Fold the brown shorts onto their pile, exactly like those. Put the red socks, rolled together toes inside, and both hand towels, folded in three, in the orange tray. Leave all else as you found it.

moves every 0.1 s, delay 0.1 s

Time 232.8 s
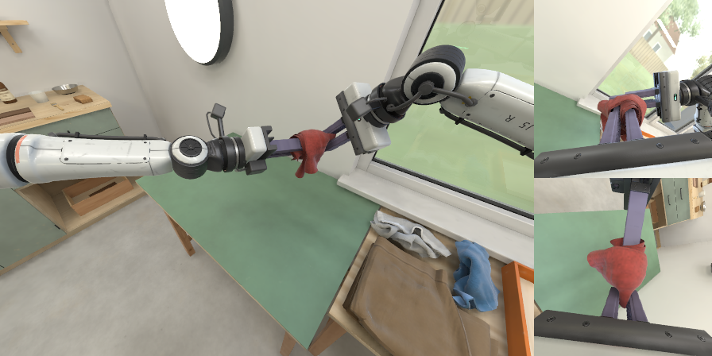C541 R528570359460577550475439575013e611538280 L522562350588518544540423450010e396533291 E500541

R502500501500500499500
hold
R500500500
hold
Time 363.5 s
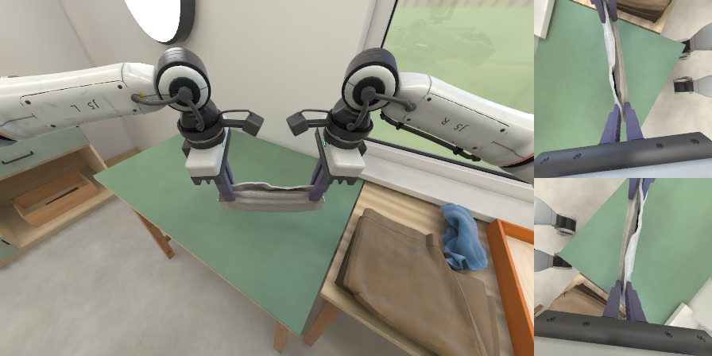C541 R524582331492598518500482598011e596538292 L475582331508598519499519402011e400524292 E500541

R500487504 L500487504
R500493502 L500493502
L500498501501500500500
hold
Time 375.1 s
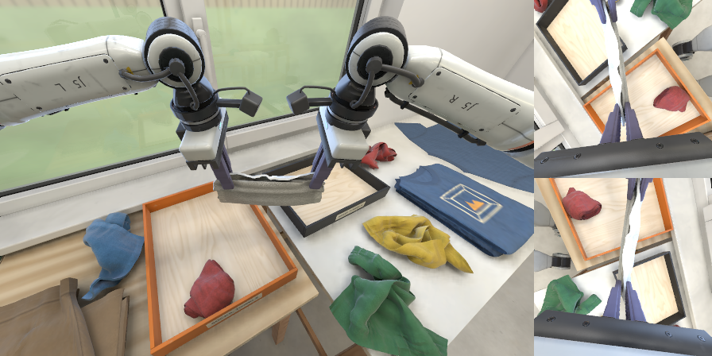C541 R524577333492598520501480598010e595536292 L475577333508598521500521402010e400523292 E500541

B500500569
B500500564
B500500558
L501500500 B500500552
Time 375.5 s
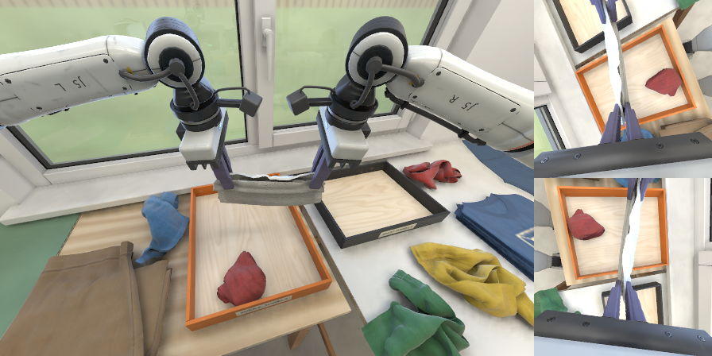C541 R524577333492598520501480598010e595536293 L475577333508598521500521402010e400523292 E500541

B500500546
B500500539
B500500532
R501500499 B500500524
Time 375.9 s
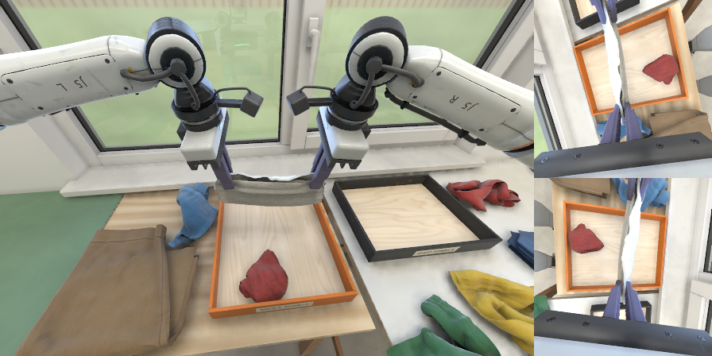C541 R524577333492598520501480598010e595536293 L475577333508598520500521402010e400522292 E500541

B500500516
R502500500 L501499500 B500500508
R501500500
L501500500
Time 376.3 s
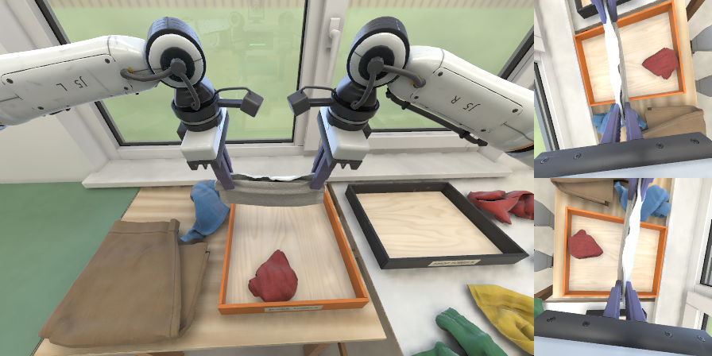C541 R524577332492598520501480598010e595536292 L475577333508598520500521402010e400522292 E500541

hold
R500500500500499499500
hold
hold
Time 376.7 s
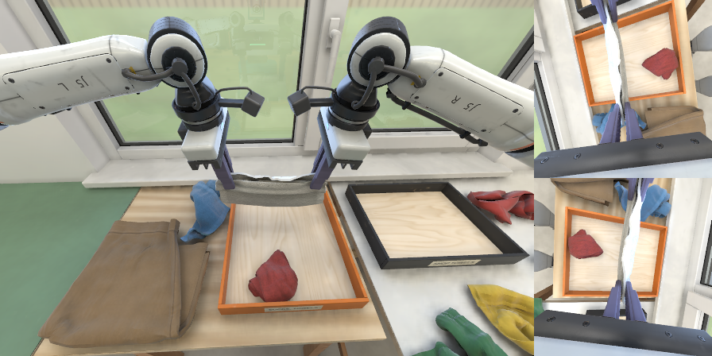C541 R524577332492598520501480598010e595536292 L475577333508598520500521402010e401522292 E500541

hold
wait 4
R502501506 L502500506
R504502513501499500500 L504501512501499500500
R507503520502498500500 L507504518502499500500
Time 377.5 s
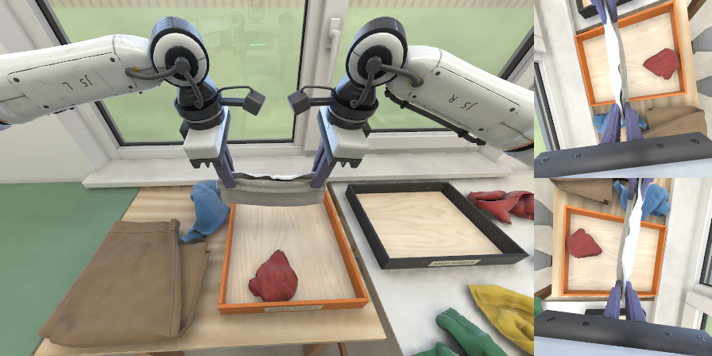C541 R525577334492598520501480598010e595536293 L476577334508598521500521402010e401522292 E500541

R509504526503498499500 L508505524502498500500
R510508531503499499500 L510507529503498500500
R510511535503499500500 L510511532504498500500
R509513535504498500500 L509513533504498500500
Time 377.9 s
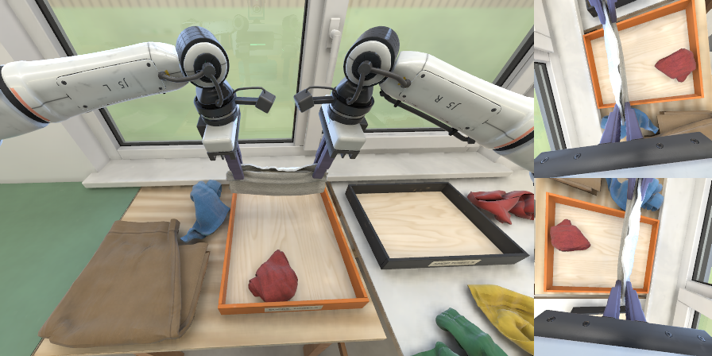C541 R528580346492597523499477597010e594537293 L480580345507597524501524403010e407524295 E500541

R508515533505498499500 L508514532504498500500
R506516532505498499500 L506516530504498500500
R505517530504498500500 L505517530504498500500
R502519528504498500500 L503519528504498500500
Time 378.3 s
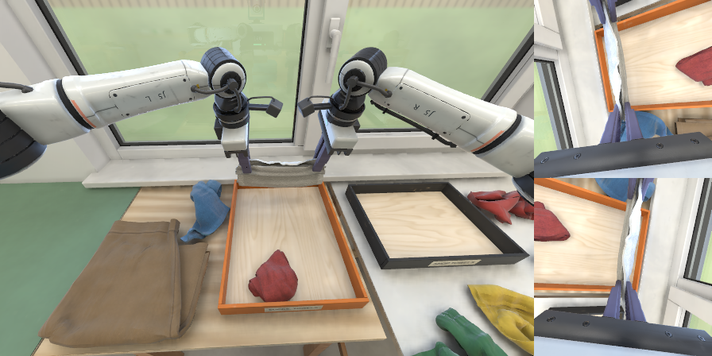C541 R532587361492596528497472596010e592540294 L483587359506596528503528404010e415527299 E500541

R500520527505499500500 L500520526505499500500
R499523525505499500500 L499523525505499500500
R499526523505499500500 L499526523505499500500
R500526520504500500500 L499526519504499500500
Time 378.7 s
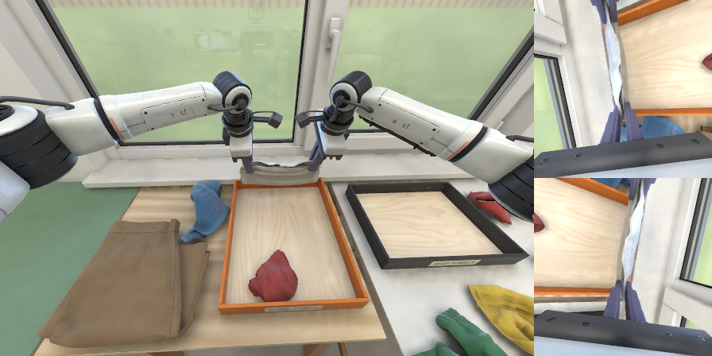C541 R532596373491594533495467594010e588544296 L483597370505594533504533406010e421533301 E500541

R499523515503500500500 L500523515504500500500
R499517511503500500500 L500518512
R500513507503500500500 L499513508502499499500
R501507504 L500506504
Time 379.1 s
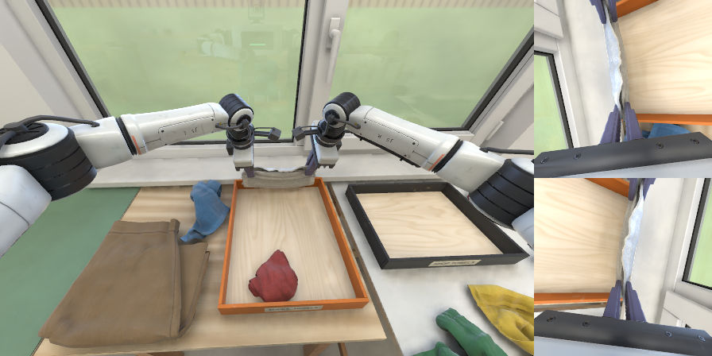C541 R531606379491593536496463593010e585549296 L483607377505593537504536407010e424539302 E500541

R500502501 L500502501501500500500
R500499500501500500500
L500499500501500500500
hold
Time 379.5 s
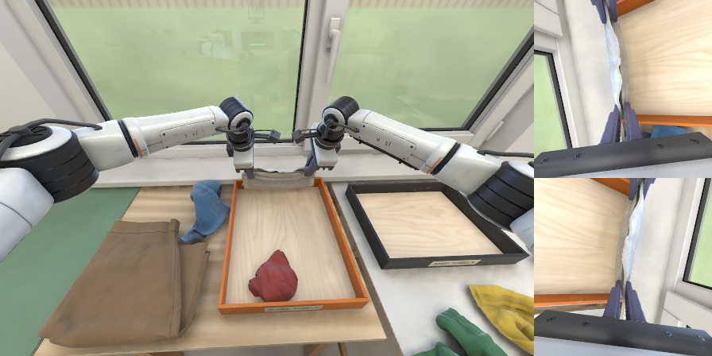C541 R532607379491593537496463593010e585550296 L483607377505593537504537407010e424539302 E500541

R500500500
L500500500501500500500
R500503500 L499503500
R500507500 L499507500
R500510500 L500510500501500500500
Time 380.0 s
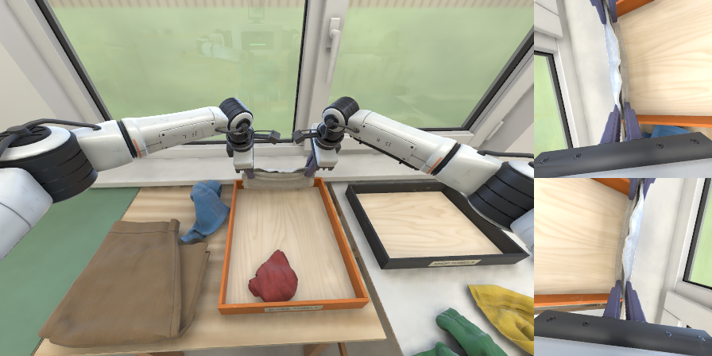C541 R532608379491593537496463593010e585550296 L483608377506593537504537407010e423540302 E500541

R500512498 L500511499
R500512495500500500500 L500512496
R501512491499500500500 L500513492499499500500
R501511487497500500500 L500511487497500500500
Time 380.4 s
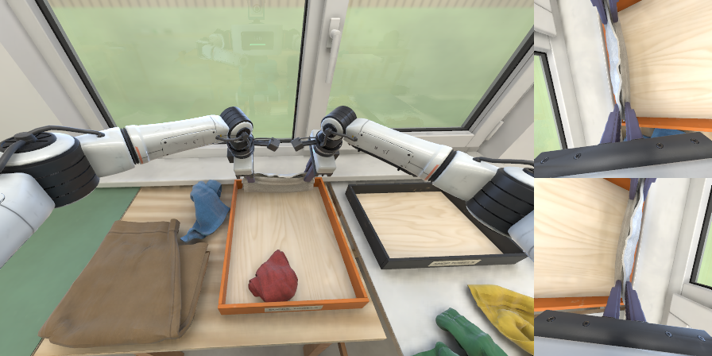C541 R532613378491593536496463593010e586553295 L483613376506593537504537407010e423543301 E500541

R501510484496500500500 L500509484496500500500
R501509484495500499500 L500509484495499500500
R501510486494500499500 L501510486494500500500
R500510488493500500500 L501510488493500499500
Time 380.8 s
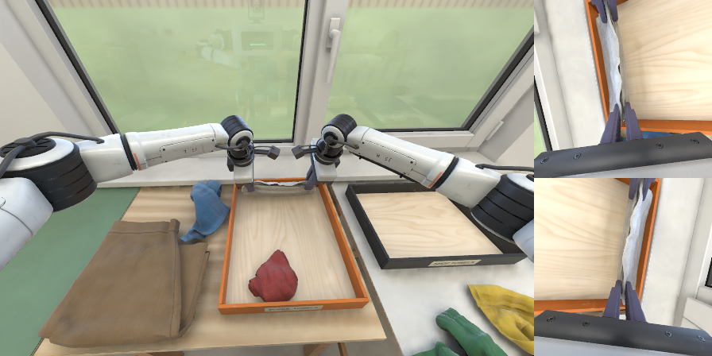C541 R532618371492595530496470595010e587554295 L483618369505595531504531405010e422544301 E500541

R500510489493500500500 L501510489493499499500
R500509491493499499500 L500510491492500500500
R501510492492499499500 L500510492492500500500
R501511493492500500500 L500511493492499500500
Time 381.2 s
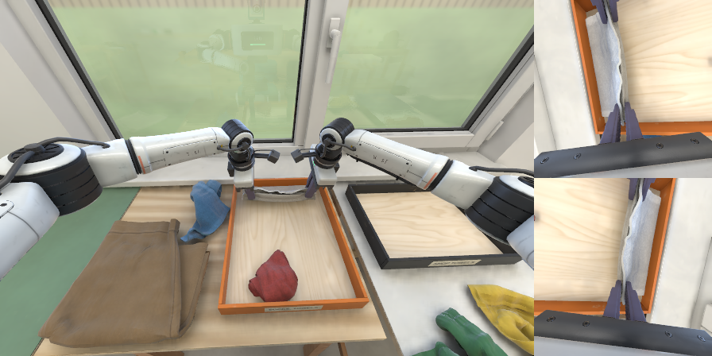C541 R532622367492598520496480598010e585555296 L483622365506598521504520402010e424546301 E500541

R500511493493500500500 L500511493493500500500
R500509495494500499500 L500509495494500500500
R500508496494500499500 L500507496495500500500
R501506497 L500506497496500500500
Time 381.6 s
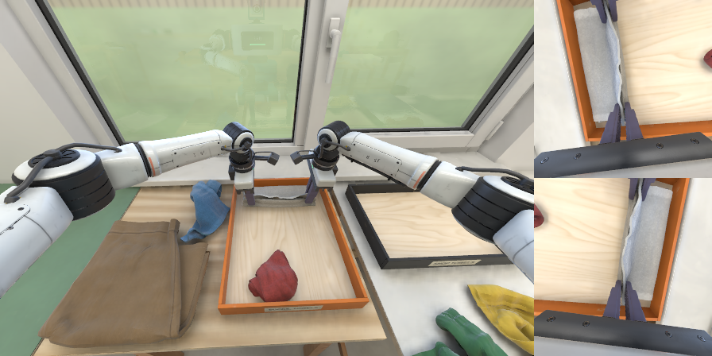C541 R532626364493599510496489599010e580556297 L483626362506599512504511401010e427549302 E500541

R500504498497500500500 L500505498496500500500
R500503499
hold
hold
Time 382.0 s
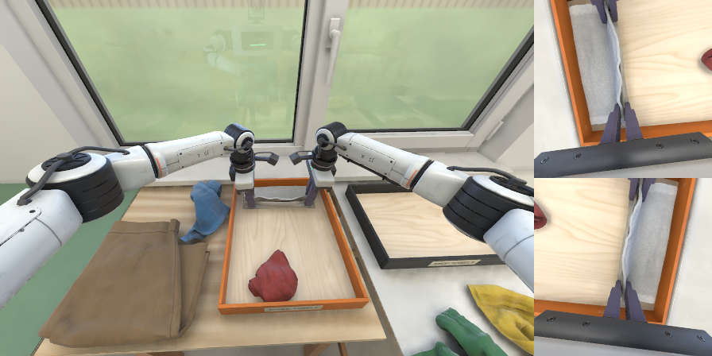C541 R532628364493599507496493600010e579557297 L483628362506599508504508400010e429550302 E500541

hold
L500501500
L500502500
R501502500
R501503500 L500502500
hold
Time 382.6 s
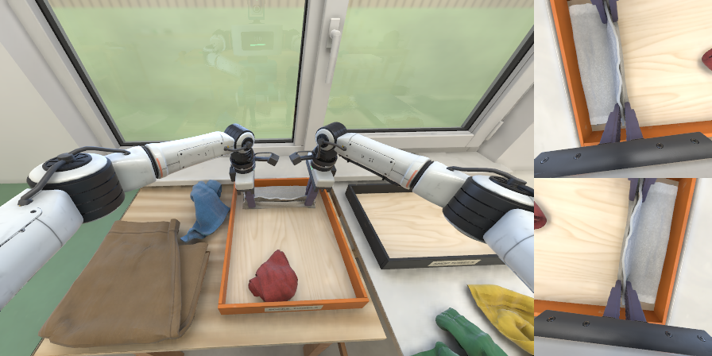C541 R532628364493599507496493600010e579557297 L483628362506599508504508400010e429550302 E500541

L500503500
hold
hold
R501503500500500500510 L499502500500500500510
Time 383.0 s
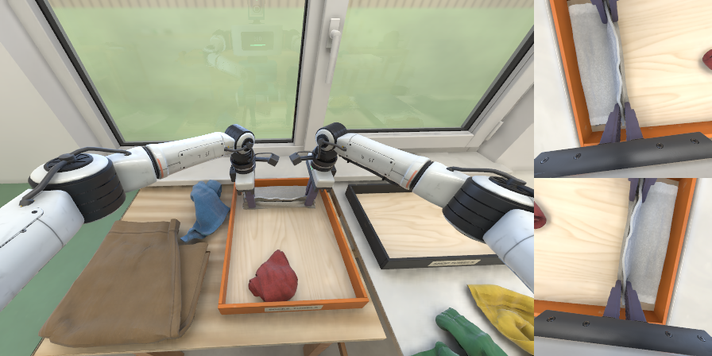C541 R532628364493599507496492600010e579557297 L484628362506599508504508400010e429550302 E500541

R501503500500500500505 L499502500500500500505
R501502500
hold
hold
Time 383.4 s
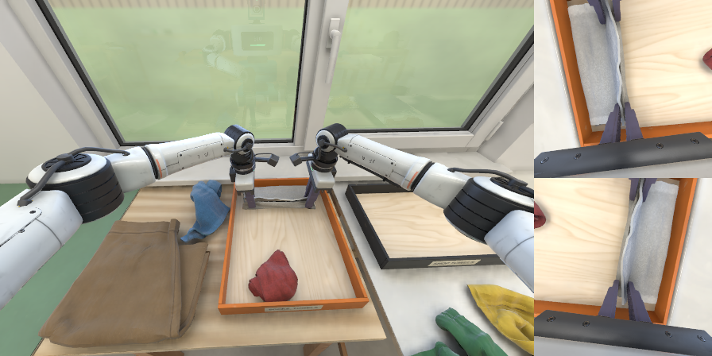C541 R532629364492599507496492600020e580557297 L484629362507599509504509400010e429550302 E500541

hold
hold
L500501500
hold
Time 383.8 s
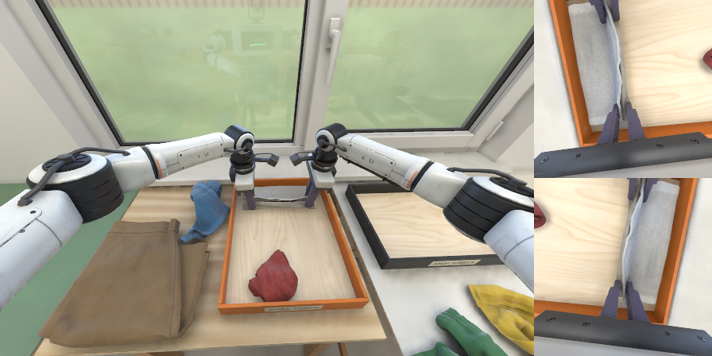C541 R532628364492599507496492600015e580557297 L483629362507599508504508400015e429550302 E500541

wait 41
R500501499500500500505 L500501499500500500505
R500501498 L500501498
R500501497500500500511 L500501497500500500511
R500501497 L500500497
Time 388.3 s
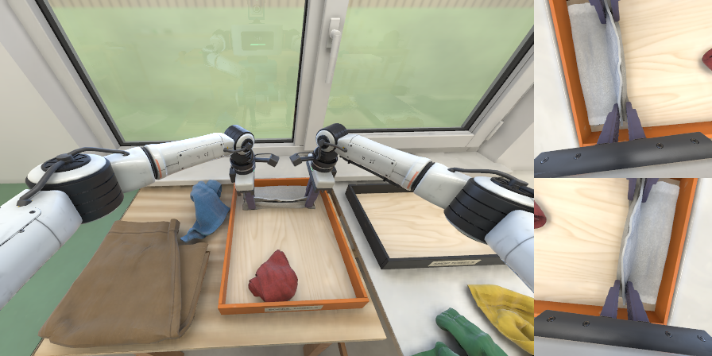C541 R532628363492599507496492600015e580557297 L484629361507599508504508400020e428550302 E500541

R500500497499500500506 L500500497500500500506
R500500497 L500500497
R500500497500500500506 L500500497499500500506
R500500496 L500500497
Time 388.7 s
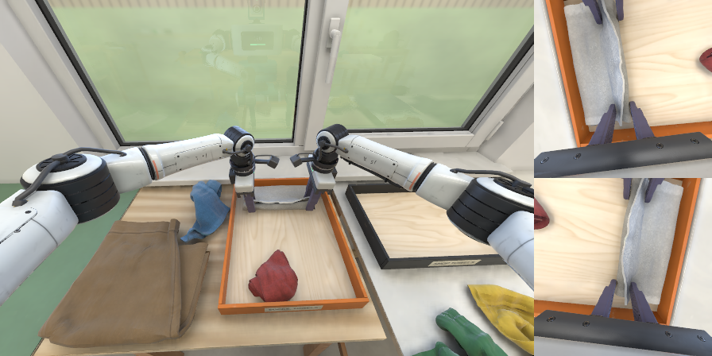C541 R532629362492599507496493600033e581557296 L483629360506599509504508400033e427550301 E500541

R500500497500500500506 L501500497500500500506
R501501497 L500500496
R501501497500500500505 L500500497500500500506
R500500496 L501500497
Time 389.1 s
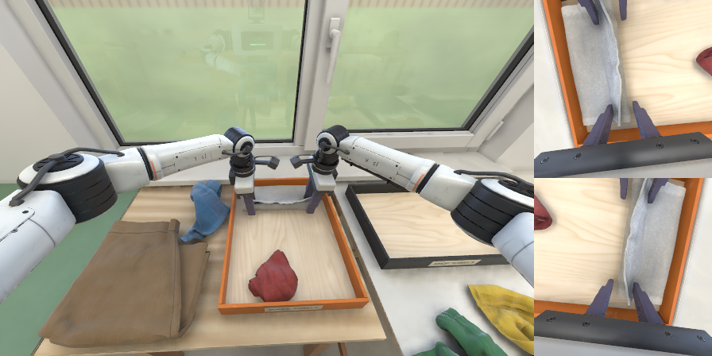C541 R532629360492599507496493600045e583557296 L483629359506599508504508400045e426550301 E500541

R499500496500500500506 L500500497500500500505
R500500497 L500500496
R500500497 L500500496
R500499497 L500499497
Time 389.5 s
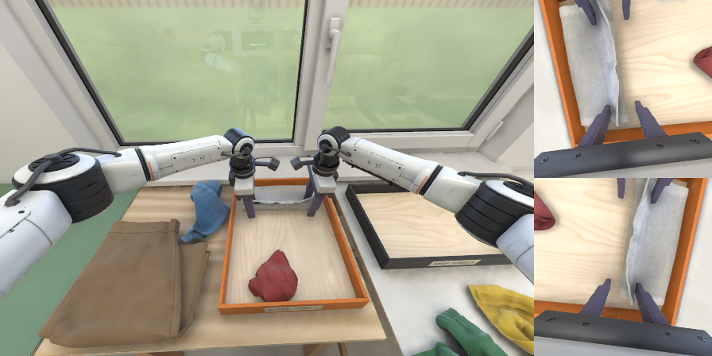C541 R532629359493599507496492600056e584558295 L484629357506599508504508400056e425550301 E500541

R501499497 L500498497
hold
L500500500
hold
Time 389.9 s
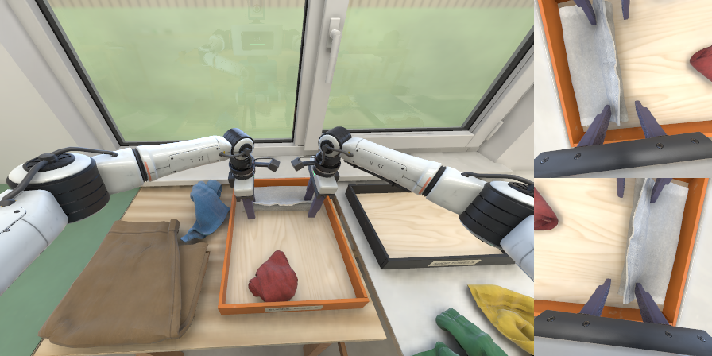C541 R533628358492599507496492600056e585558295 L484628356506599508504508400056e424549301 E500541

hold
R499498500 L500498500
R499495500500500500497 L500495500500500500497
R500492501 L501493500
